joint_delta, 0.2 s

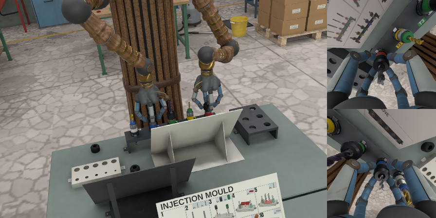R joints 15 102 -145 128 59 -41 -143, 414 -99 984, -1 0 -100, -8 -100 0, 49, tips 0 -35 179, 34 0 180, 0 34 179, -33 0 179. L joints 94 30 -120 132 28 -113 127, 412 203 984, 0 1 -100, -9 -100 -1, 46, tips 0 35 179, 34 -1 179, 0 -31 179, -32 0 179. Torso joints 559. Base. Camera 1786 -268 1884, -84 14 -53, 23 97 -10

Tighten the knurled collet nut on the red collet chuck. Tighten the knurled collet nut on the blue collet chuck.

R507496507501502492497493t500504498i493500497m500494497r506500497 L451544512499537527392482t500489496i487501494m500513494r511500495 B500500500
